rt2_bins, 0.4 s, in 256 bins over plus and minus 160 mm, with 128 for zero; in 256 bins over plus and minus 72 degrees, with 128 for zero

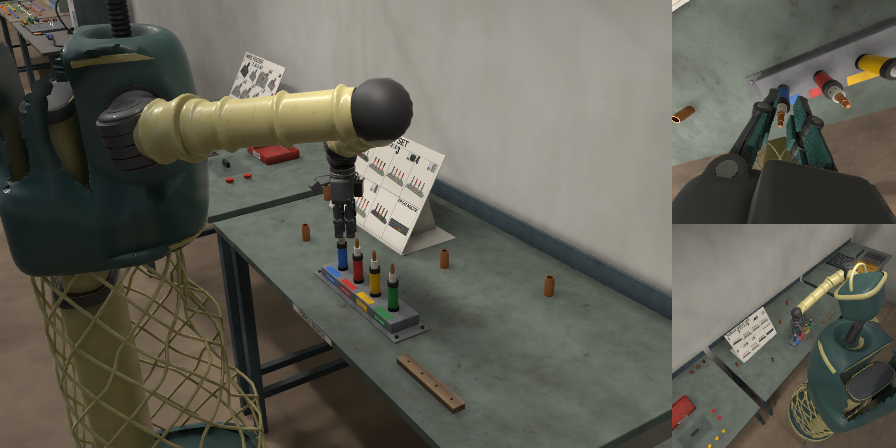R 521 -34 154, 0 0 -100, -32 -95 0, 21. Base. Camera 253 -1682 957, 13 89 -43, 98 -17 -5

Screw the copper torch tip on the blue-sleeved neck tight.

0 127 134 128 128 128 208 206 128 128 128
